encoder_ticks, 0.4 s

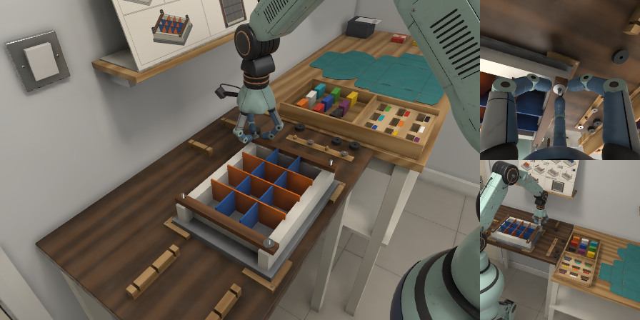R joints 18 32 94 2 45 83, 495 -170 77, 1 -2 -100, -21 -98 1, 28, tips 0 -22 132, 19 11 133, -20 11 132. Torso joints 279. Base. Camera 115 436 554, 46 -65 -61, -82 -57 -2
2255,2413,3122,2074,2563,2989,28,0,-22,132,19,11,133,-20,11,132,279,0,0,2048

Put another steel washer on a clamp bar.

2283,2388,3129,2080,2583,2959,29,0,-22,132,19,11,133,-19,11,132,279,0,0,2048
